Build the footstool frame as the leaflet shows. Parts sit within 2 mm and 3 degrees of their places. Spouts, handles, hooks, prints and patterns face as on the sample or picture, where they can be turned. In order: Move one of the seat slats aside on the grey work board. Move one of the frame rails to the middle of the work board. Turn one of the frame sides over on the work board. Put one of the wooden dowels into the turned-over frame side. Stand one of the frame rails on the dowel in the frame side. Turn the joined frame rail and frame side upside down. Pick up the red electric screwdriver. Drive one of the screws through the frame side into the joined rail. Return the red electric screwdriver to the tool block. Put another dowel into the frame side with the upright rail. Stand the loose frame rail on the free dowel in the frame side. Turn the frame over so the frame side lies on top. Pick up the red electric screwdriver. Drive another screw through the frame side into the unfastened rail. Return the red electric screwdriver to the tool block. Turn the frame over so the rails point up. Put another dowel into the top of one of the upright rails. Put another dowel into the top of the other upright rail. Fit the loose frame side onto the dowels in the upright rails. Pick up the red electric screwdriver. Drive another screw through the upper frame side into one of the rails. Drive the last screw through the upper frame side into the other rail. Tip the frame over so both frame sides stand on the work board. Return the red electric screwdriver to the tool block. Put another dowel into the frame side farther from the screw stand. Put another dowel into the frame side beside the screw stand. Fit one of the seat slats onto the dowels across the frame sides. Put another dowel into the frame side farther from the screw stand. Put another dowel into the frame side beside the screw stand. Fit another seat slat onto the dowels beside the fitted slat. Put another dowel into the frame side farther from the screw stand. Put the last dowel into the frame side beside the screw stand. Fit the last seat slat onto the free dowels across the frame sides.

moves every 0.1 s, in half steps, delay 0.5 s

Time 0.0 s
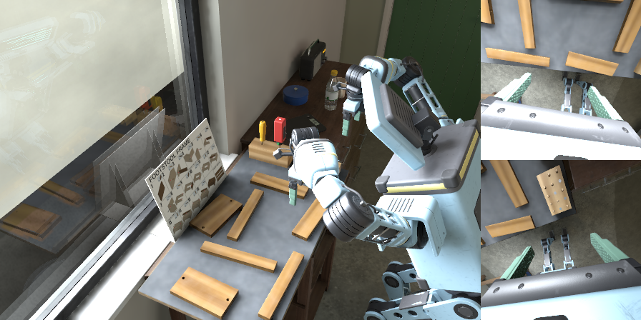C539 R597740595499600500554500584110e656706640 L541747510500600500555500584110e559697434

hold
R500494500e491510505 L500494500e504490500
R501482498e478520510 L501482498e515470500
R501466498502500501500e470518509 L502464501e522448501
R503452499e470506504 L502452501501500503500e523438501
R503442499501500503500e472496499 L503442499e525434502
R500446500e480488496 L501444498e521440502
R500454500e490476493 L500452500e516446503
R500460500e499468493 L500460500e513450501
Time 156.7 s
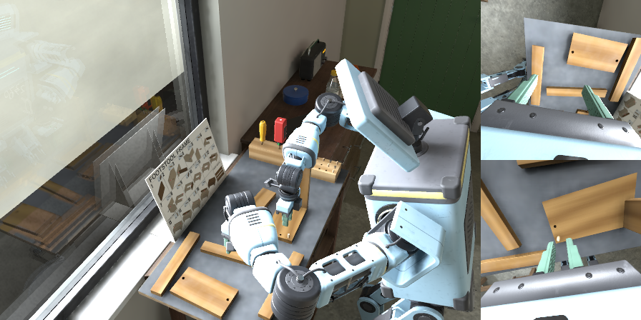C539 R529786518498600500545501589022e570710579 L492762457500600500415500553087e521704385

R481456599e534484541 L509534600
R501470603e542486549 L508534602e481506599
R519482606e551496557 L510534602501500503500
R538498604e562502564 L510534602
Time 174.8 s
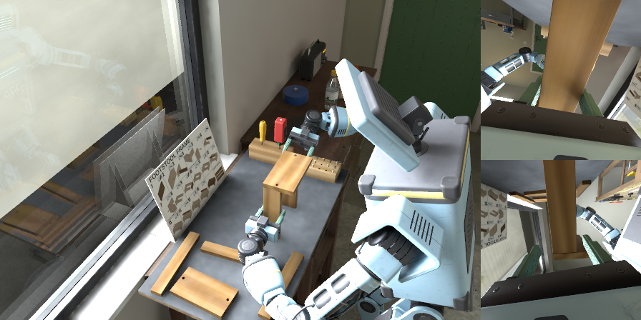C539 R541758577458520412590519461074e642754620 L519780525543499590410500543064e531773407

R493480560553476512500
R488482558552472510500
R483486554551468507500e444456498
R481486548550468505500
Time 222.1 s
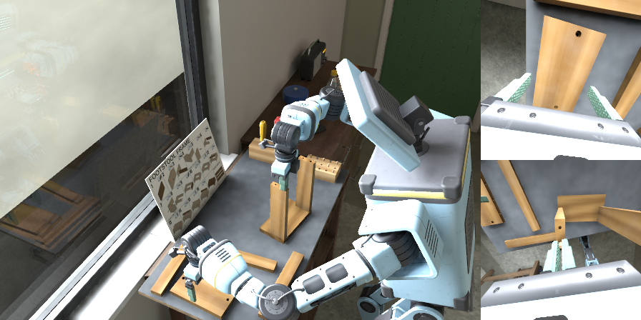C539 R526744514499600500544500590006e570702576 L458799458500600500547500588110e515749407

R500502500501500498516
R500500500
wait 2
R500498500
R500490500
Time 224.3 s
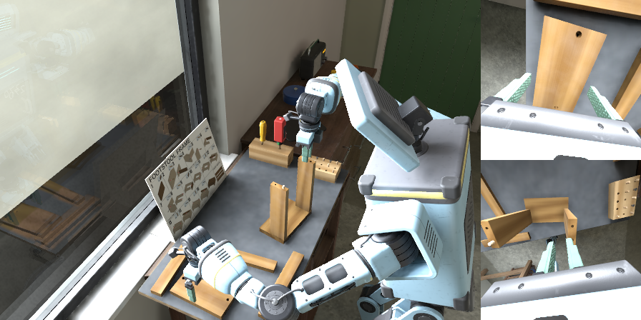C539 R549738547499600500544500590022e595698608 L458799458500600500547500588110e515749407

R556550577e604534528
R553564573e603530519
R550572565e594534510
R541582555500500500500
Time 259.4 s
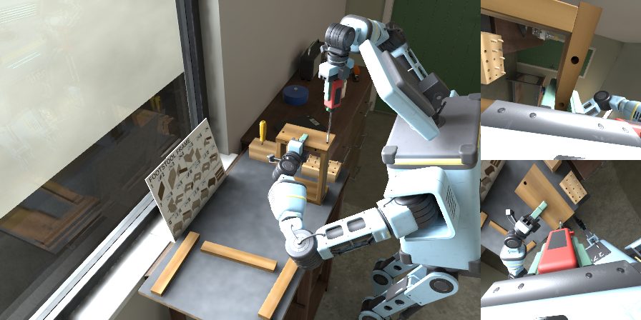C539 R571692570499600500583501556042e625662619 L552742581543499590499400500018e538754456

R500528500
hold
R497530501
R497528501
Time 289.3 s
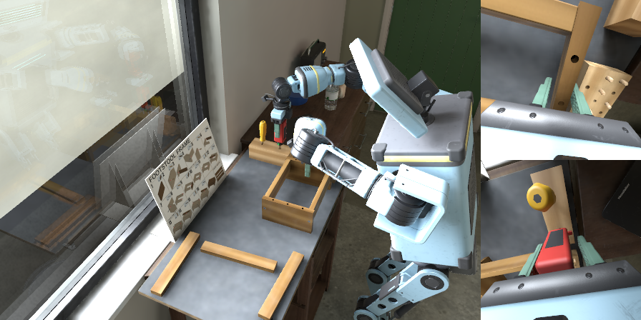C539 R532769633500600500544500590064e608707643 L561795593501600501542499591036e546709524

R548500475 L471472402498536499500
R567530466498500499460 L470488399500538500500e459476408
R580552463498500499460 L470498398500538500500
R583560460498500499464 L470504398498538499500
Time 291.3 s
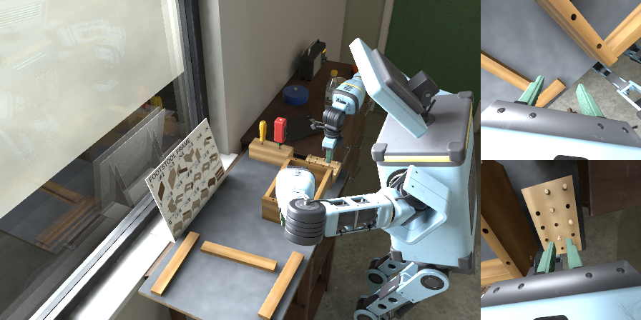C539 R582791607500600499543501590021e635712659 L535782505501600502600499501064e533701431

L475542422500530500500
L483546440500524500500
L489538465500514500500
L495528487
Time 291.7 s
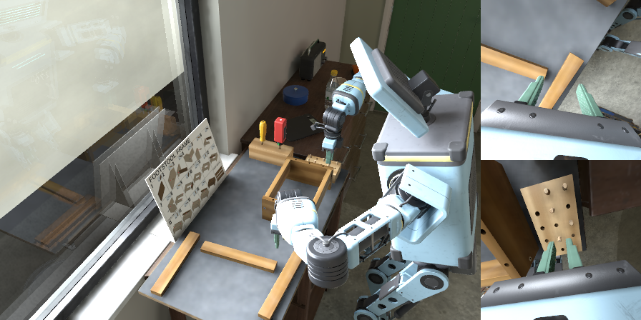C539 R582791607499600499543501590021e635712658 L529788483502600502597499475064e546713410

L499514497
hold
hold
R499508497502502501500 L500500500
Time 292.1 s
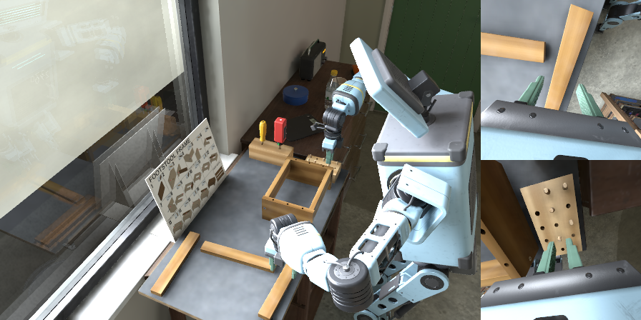C539 R582791607500600499543501590021e635712659 L524797466501600501589499454064e556719400

R498516495503502499500
R499520497
R498520499
R500518500
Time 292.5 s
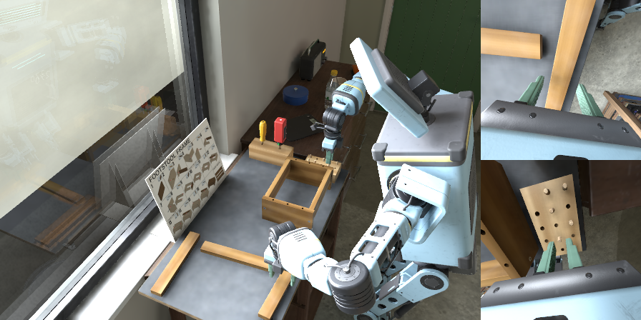C539 R582791607500600499543501590021e635712659 L523801464501600501588499452064e557720400

R500512500
hold
hold
R500500500500500500479
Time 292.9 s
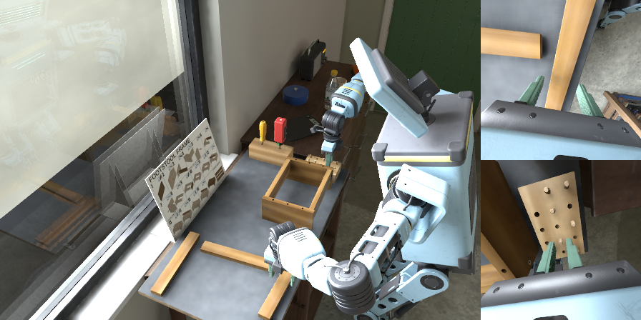C539 R582795606500600500544500590021e633713658 L523801464501600501588499452064e557720400

hold
hold
hold
hold
hold
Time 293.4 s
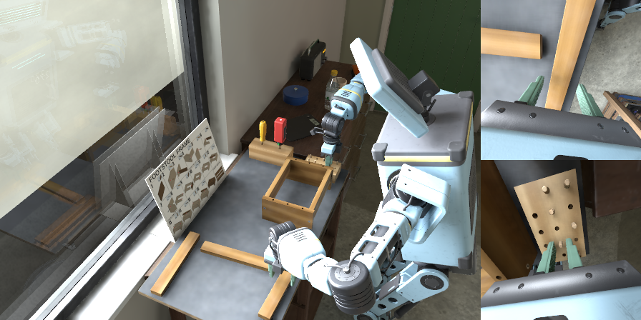C539 R582797606500600500544500590021e632715658 L523801464501600501588499452064e557720400

R500488500
R500474500
R500450500
R497430497
R490416478
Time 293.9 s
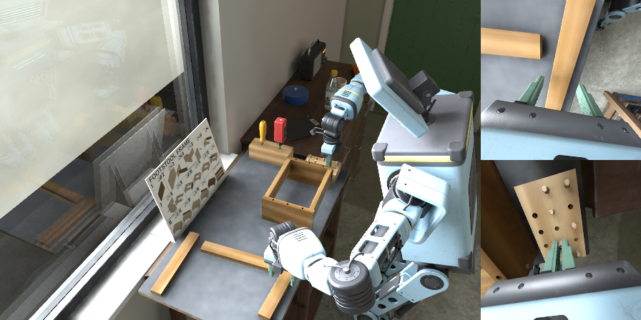C539 R582797606500600500544500590006e632715658 L523801464501600501588499452064e557720400

R480414456e469450482
R467426435e442452468
R459444419e423462456
R456464407e412470442
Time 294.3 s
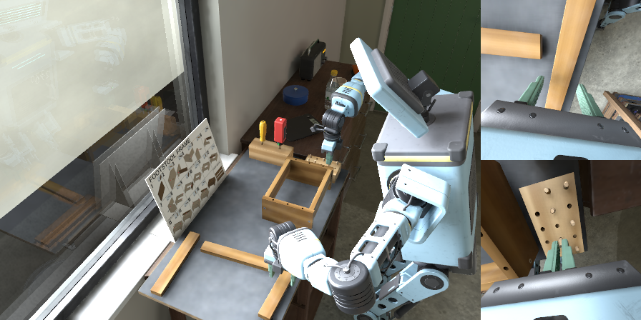C539 R582791606500600500544500590006e634712658 L523801464501600501588499452064e557720400

R453478403
R450486400
R452494400
R453498399
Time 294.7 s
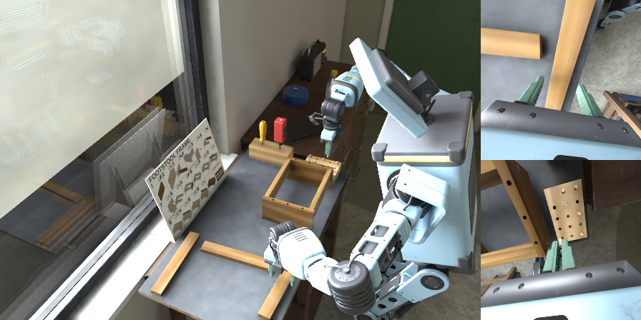C539 R578773598500600500544500590006e627703654 L523801464501600501588499452064e557720400

R452500400e430494411
R450502400e436498407
R452506400e442510407
R452510400e448514403
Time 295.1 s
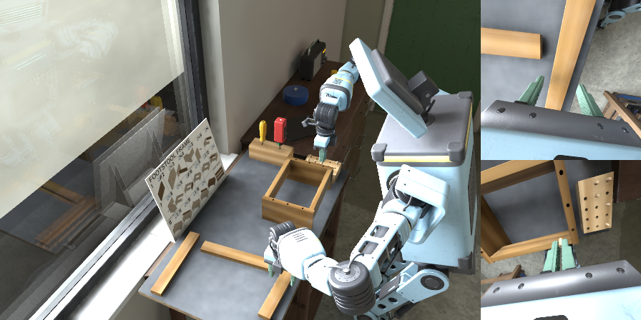C539 R568767577501600500544499590006e608698641 L523801464501600501588499452064e557720400

R454512406
R459518414
R467526431
R479526458
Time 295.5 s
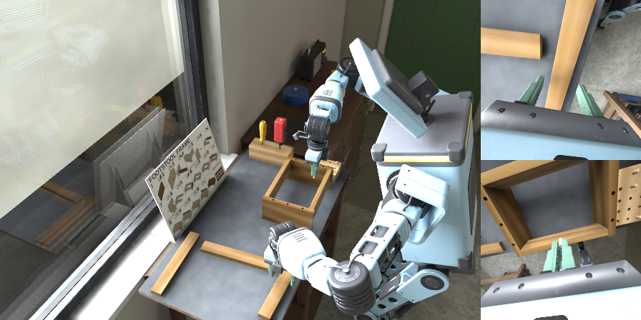C539 R557767555501600500544499590006e593698622 L523801464501600501588499452064e557720400

R490524483
R496514498
hold
R502500501502500501500
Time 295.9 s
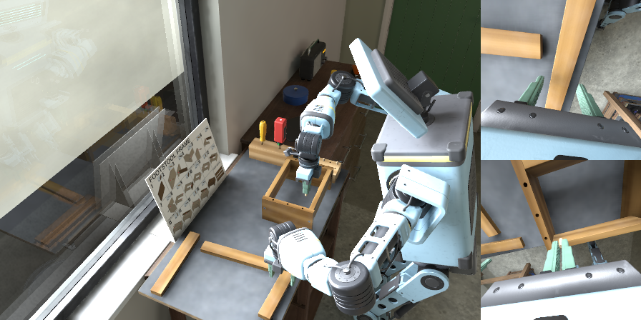C539 R548770534501600500544499590006e583702601 L523801464501600501588499452064e557720400

hold
R500500500
hold
hold
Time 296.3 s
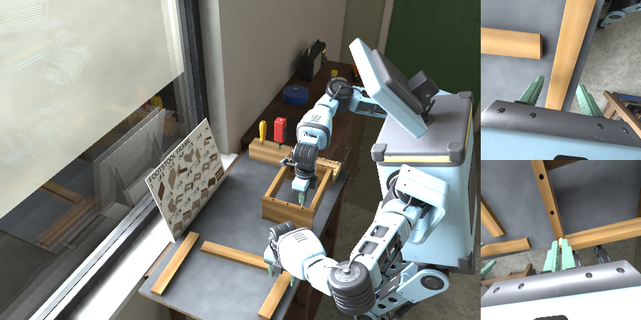C539 R545775528501600500544500590006e581706595 L523801464501600501588499452064e557720400

hold
hold
R502506494
R502510490
R501514494
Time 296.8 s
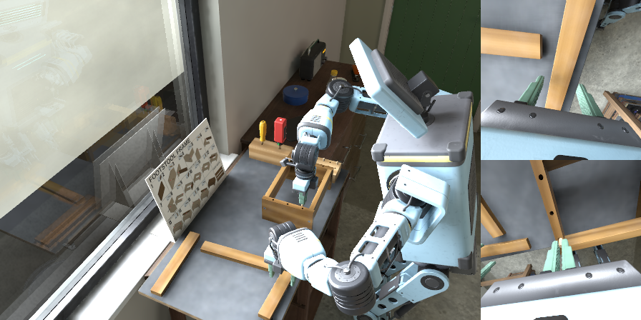C539 R545775528500600501544499590006e581705595 L523801464501600501588499452064e557720400

R501514498
R500514500
R500514500
R500518500
R500520500
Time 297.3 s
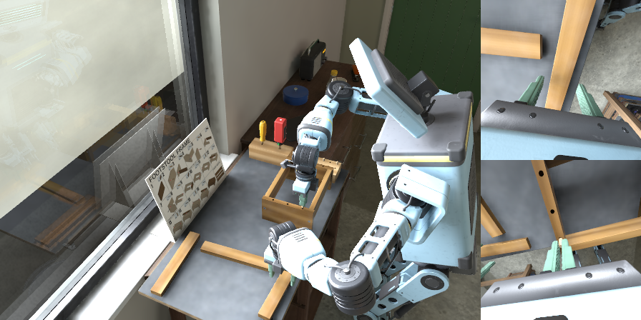C539 R545776527500600501544499590006e581706594 L523801464501600501588499452064e557720400

R500522500
R500524500e498506495
R500526500
R500524500
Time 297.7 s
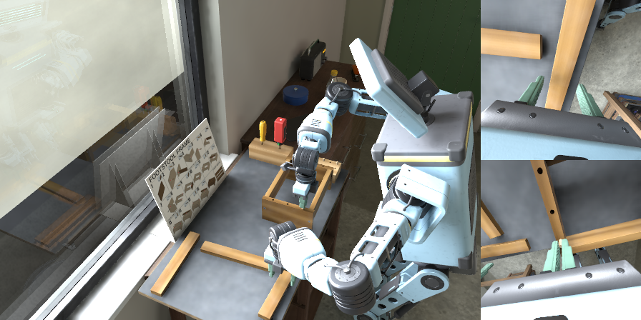C539 R545779527500600500544500590006e580708594 L523801464501600501588500452064e557720400

R500524500
hold
hold
R500512500
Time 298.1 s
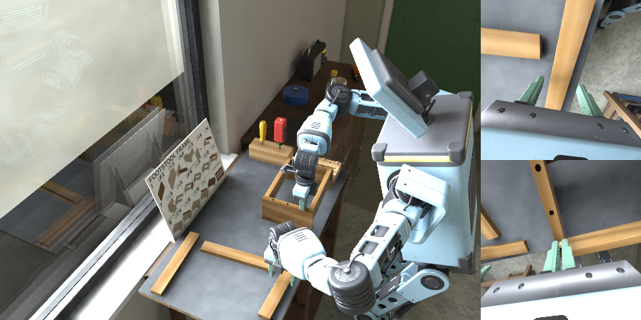C539 R545782527500600500544500590006e580709593 L523801464501600501588499452064e557720400

R500504500501500498516
R500500500
hold
hold
R500498500
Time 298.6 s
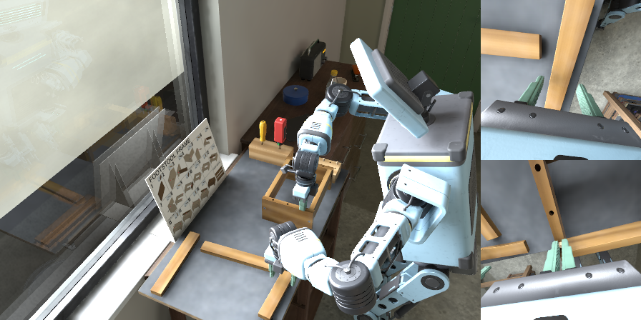C539 R545782527500600500544500590006e580709593 L524801464501600501588499452064e557720400

R500488500
R499476502
R502464510
R507458523
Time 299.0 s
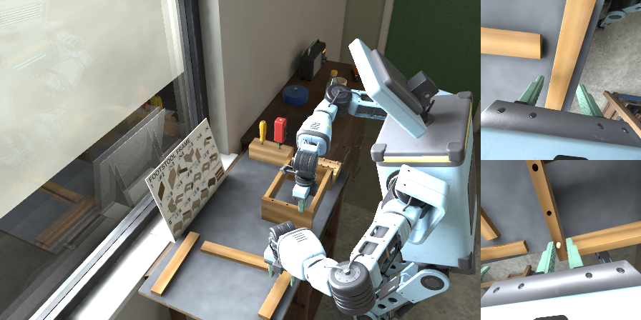C539 R545782527500600501544499590022e580709593 L523801464501600501588499452064e557720400

R513466551e517470551
R520480579
R528490597
R531496605
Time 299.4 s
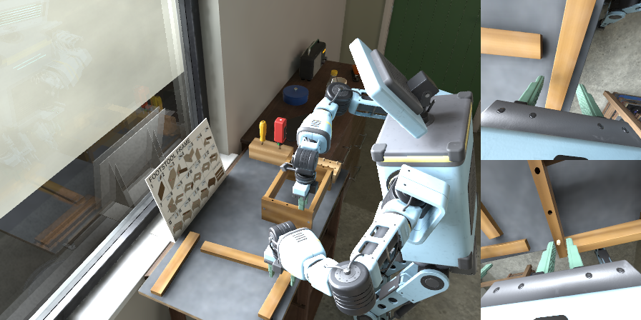C539 R545778527500600501544499590022e580708594 L523801464501600501588500452064e557720400

R530502607e548492595
R531504609e554494591
R530506607500500500500e560498587
R531508605e563504582
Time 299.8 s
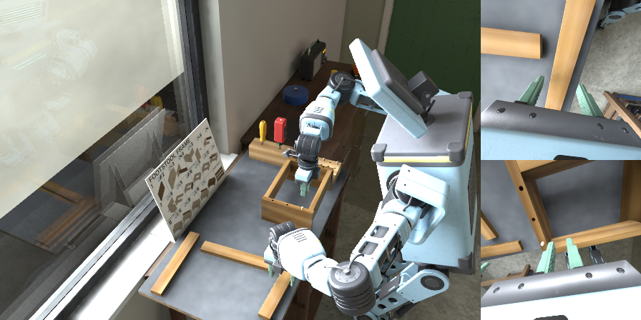C539 R549772540500600501544499590022e584702604 L523801464501600502588500452064e557720400

R531512605e567506577
R531514605e570510570
R529516604e574512565
R529526604e573516558
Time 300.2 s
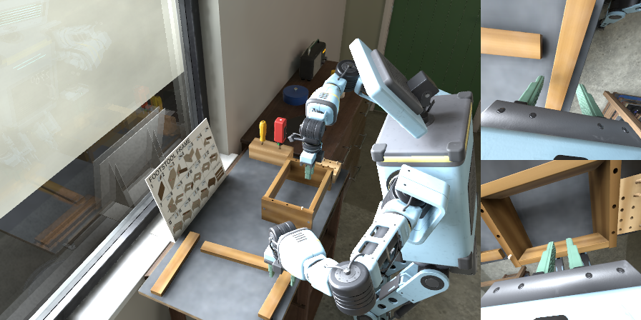C539 R555772564500600500544500590022e594701625 L523801464501600502588500452064e557720400

R529536600499500497500e571524553
R525542594e566526544
R521552572e548528530
R515558550e528526516
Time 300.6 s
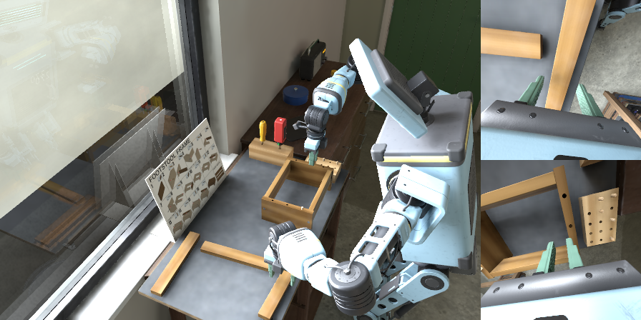C539 R561774587499600500544500590022e609702642 L523801464501600502588500452064e557720400

R507548525e513524510
R501532507e501518503
R499516502e496508498
R500504500
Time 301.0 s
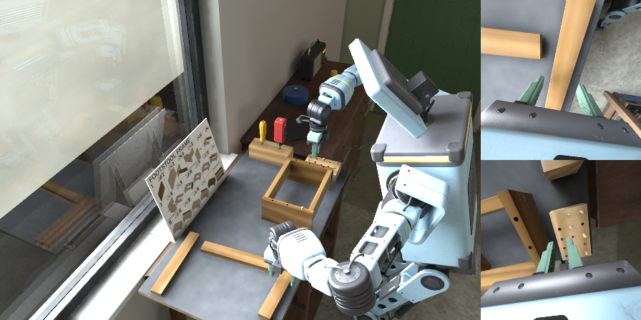C539 R567783608500600500544500590022e624707653 L523801464501600501588500452064e557720400

hold
hold
hold
hold
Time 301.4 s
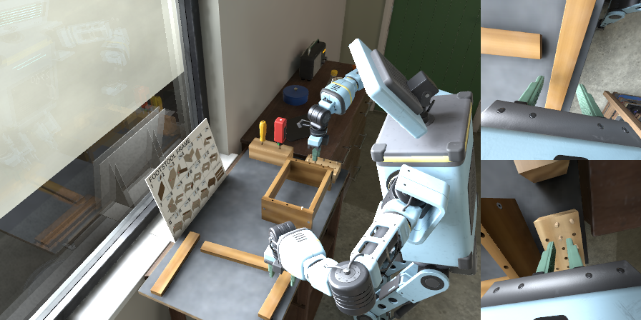C539 R569791613501600500544500590022e628712656 L523801464501600501588500452064e557720400

hold
R497508501499500502500 L501510503499502502500
R495516502 L500522504
R497520501 L501530503
R498518499 L499534502
R500516500 L500530500499500502500
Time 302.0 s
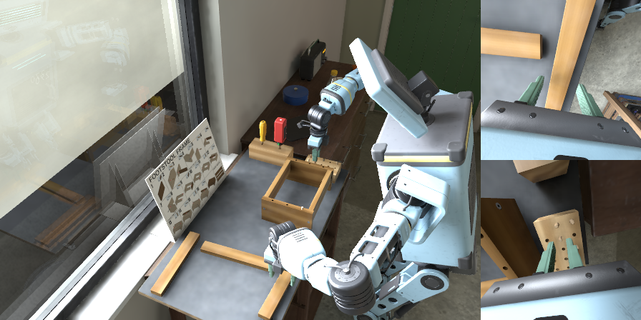C539 R569792613501600500544500590022e627712656 L523801464501600501588499452064e557720400

R500510500 L500522500
R500506500 L500512500
hold
R500500500
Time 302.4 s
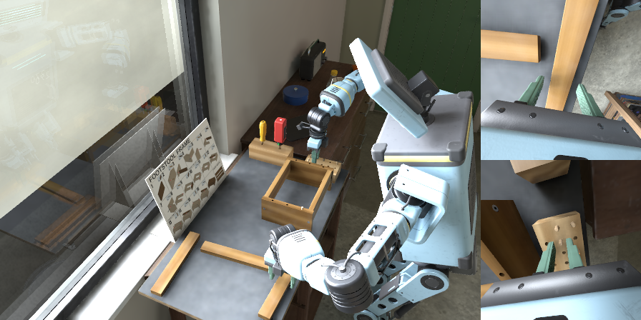C539 R568795613500600500544500590022e627714656 L523806465501600501587500452064e555720401

R500498500500498500478 L500500500500500500460
L500500500500500500460
R500500500 L500500500500500500460
L500500500500500500460
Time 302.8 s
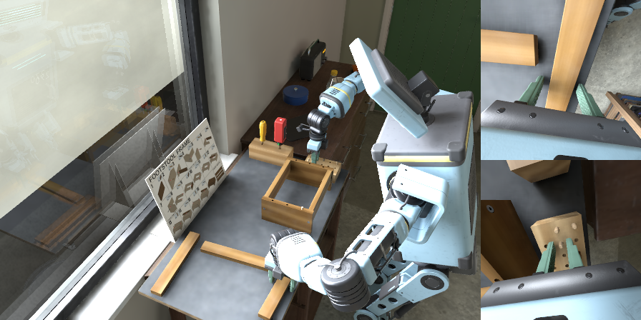C539 R568797613500600500544500590022e627715656 L523810465500600501587500451064e554721402

L500500500500500500490
L500500500500500500490
L500500500500500500490
hold
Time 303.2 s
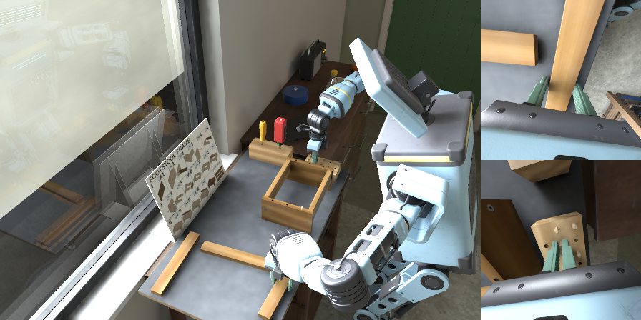C539 R568797613500600500544500590007e627715656 L523810465500600501587500451042e554721402

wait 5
R500502500
hold
hold
R500490500
R501476498
R501452498
R501434494500502500500e510466502
R505426469e498460495
R509426440e482458486
R511434420e468458477
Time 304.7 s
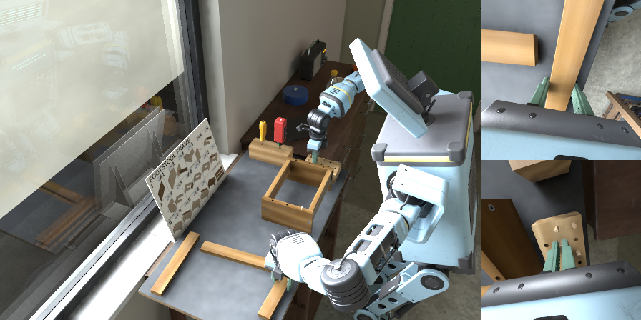C539 R568795613500600500544500590006e627715656 L523810465500600501587500452041e554721402

R512448412
R512470418500500500500
R508492436
R505512463
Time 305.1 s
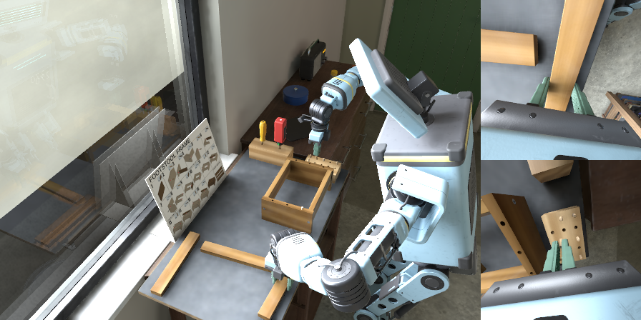C539 R569781608499600500544501590006e628708656 L523810465500600501587500452041e554721402

R503520484
R502516496
R500506500500500500500
hold
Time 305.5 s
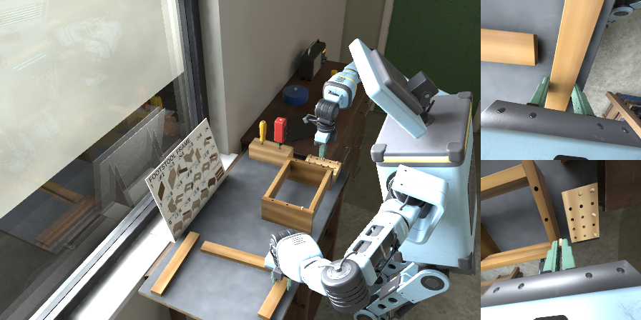C539 R571772590499600500544500590006e620701650 L523810465500600501587500452041e554721402

hold
hold
hold
hold
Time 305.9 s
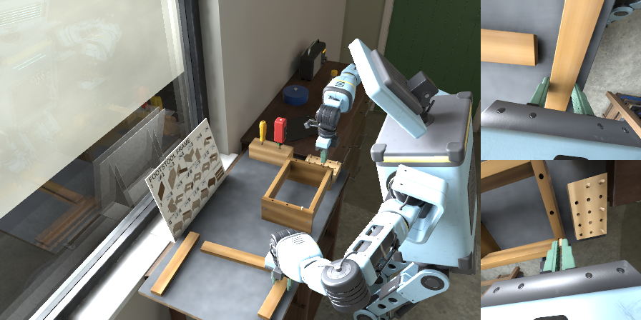C539 R572775587499600500544500590006e616702648 L523810465500600501587500452041e554721402

hold
R500504496
R501508492
R501512494
R501514498
R500516500
R500516500
R500516500
